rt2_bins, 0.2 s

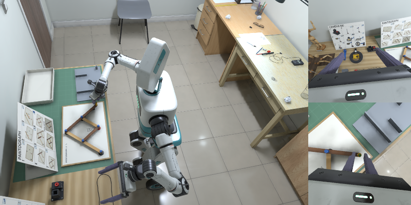R 427 -247 91, 23 -24 -94, -73 -69 0, 34. L 381 503 377, 83 0 -56, 3 -100 4, 128. Base. Camera 299 891 1510, -17 -60 -78, -98 17 8

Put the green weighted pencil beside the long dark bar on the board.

0 128 131 155 128 128 133 188 128 128 128 128 128 128 0 128 128 128
